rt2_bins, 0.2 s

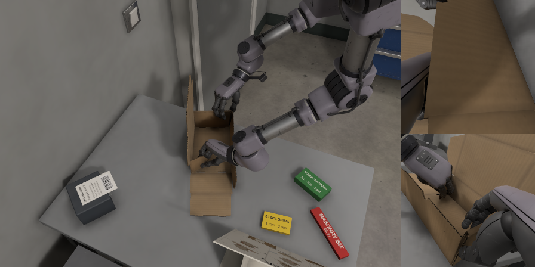R 200 -103 63, 16 37 -91, 90 31 29, 27, tips 8 26 124, 22 65 123, 5 70 122, -12 42 63, -27 38 57. L 325 54 23, 69 0 -72, -13 99 -12, 0, tips 9 -39 124, 21 -51 125, 5 -50 124, -12 -44 55, -28 -41 51. Base. Camera 424 706 1012, -9 -62 -78, -98 21 -5

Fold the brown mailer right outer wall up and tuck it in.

0 127 128 129 126 126 137 192 128 119 131 129 133 129 128 137 130 128 128 129 128 128 129 128 128 128 128 128 128 254 128 128 128 128 128 128 128 128 128 128 128 128 128 128 128 128 128 128
